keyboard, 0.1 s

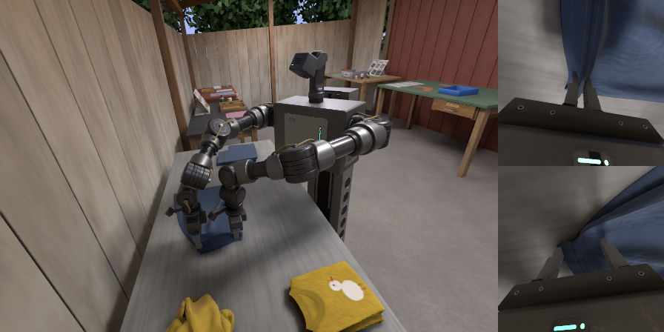R -254 642 685, 0 100 2, -19 -2 98, 70. L -113 662 714, -6 99 9, -19 -10 98, 11. Base. Camera 680, -4 45 89, 100 9 0

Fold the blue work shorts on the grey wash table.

R> r1 s2 z3 L> r1 i1 j1 x4
